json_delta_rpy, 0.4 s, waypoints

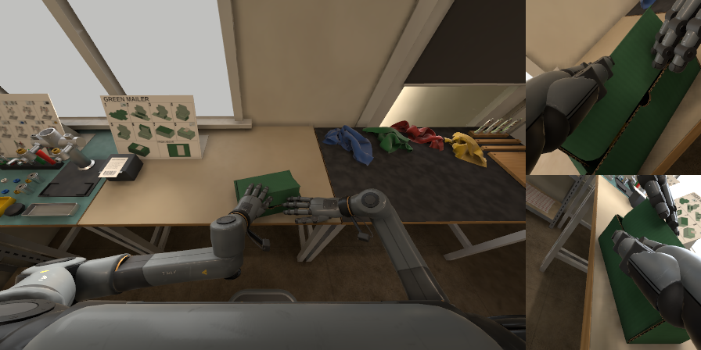R 390 -170 864, 8 20 -98, 27 94 21, 28, tips 58 103 74, 33 143 97, 6 153 101, -22 143 99. L 391 26 901, 17 -5 -98, -95 26 -18, 29, tips 58 -103 74, 33 -144 95, 6 -153 101, -22 -145 97. Base. Head 0 52. Camera 125 0 1468, 62 0 -79, 0 -100 0

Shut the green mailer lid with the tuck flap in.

{"right": {"position": {"x": 1.5, "y": -0.3, "z": -7.9}, "rotation": {"roll": -0.1, "pitch": 0.2, "yaw": -0.2}, "grip": 0.29, "thumb": {"thumb_x": 0.1, "thumb_y": 0.0, "thumb_z": 0.0}, "index": {"index_x": -0.3, "index_y": -0.4, "index_z": 0.4}, "middle": {"middle_x": 0.0, "middle_y": -0.1, "middle_z": -0.1}, "ring": {"ring_x": 0.0, "ring_y": 2.2, "ring_z": -2.4}}, "left": {"position": {"x": -4.8, "y": -0.8, "z": -8.3}, "rotation": {"roll": 0.1, "pitch": 0.2, "yaw": -0.3}, "grip": 0.29, "thumb": {"thumb_x": -0.4, "thumb_y": -0.2, "thumb_z": 0.1}, "index": {"index_x": 0.0, "index_y": 1.0, "index_z": 2.0}}, "base": {"forward": 0.1, "left": 0.0, "turn_left": 0.0}, "head": {"pan": -0.1, "tilt": 0.0}}
